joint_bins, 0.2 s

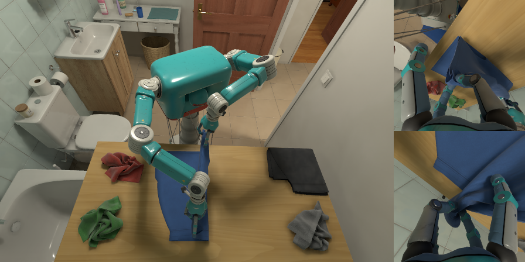R joints 90 49 -90 65 80 -71 -18, 659 -333 981, 35 -23 -91, 55 83 0, 0, tips 0 -11 120, 75 0 122, 0 2 123, -75 0 122. L joints 122 19 -88 85 -55 68 141, 356 -110 1089, -3 -17 -98, 54 83 -16, 0, tips 0 -1 120, 75 0 122, 0 -14 121, -75 0 122. Torso joints 450. Base. Camera 779 -438 1881, -48 31 -82, 49 87 4

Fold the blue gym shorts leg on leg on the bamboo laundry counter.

129 115 130 115 128 128 121 0 128 128 128 128 128 128 128 128 128 128 128 128 128 135 125 136 127 125 136 0 128 128 128 128 128 128 128 128 128 128 128 128 128 129 130 121
